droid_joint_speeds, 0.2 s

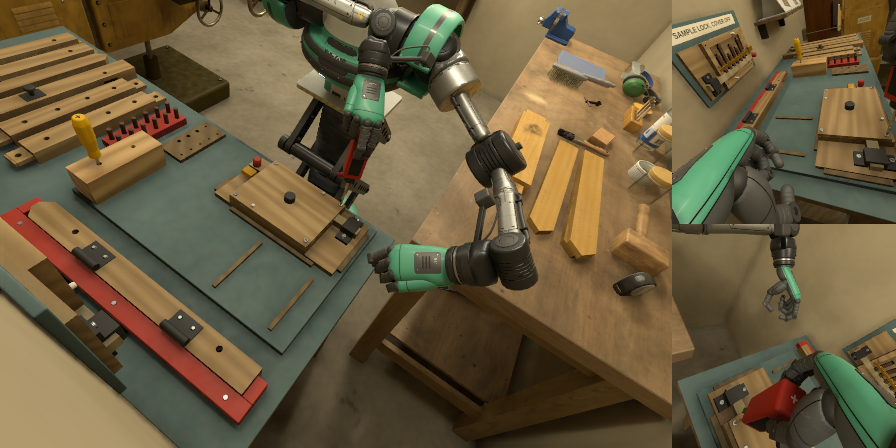R joints 119 -3 -90 104 73 -77 83, 331 214 1059, 1 0 -100, 86 50 1, 36, tips 15 21 124, 22 72 125, 6 72 125, -10 43 56, -22 41 51. L joints 64 59 -35 61 107 -99 -48, 503 402 990, -28 -23 -93, -57 82 -3, 12, tips 18 -28 107, 18 -66 108, 7 -44 74, -10 -40 66, -21 -39 59. Torso joints 250. Base. Camera 907 410 1515, -61 -20 -77, -54 82 21

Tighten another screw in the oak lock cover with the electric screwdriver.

[0.00, -0.01, -0.01, -0.01, -0.01, 0.00, 0.00, 0.78, 0.000, 0.000, 0.000, 0.000, 0.000, 0.000, 0.000, 0.000, 0.000, 0.000, 0.000, 0.000, 0.000, 0.000, 0.000, 0.00, 0.00, 0.00, 0.00, 0.00, 0.00, 0.00, 0.87, 0.000, 0.000, 0.000, 0.000, 0.000, 0.000, 0.000, 0.000, 0.000, 0.000, 0.000, 0.000, 0.000, 0.000, 0.000, 0.000, 0.000, 0.000, 0.00]
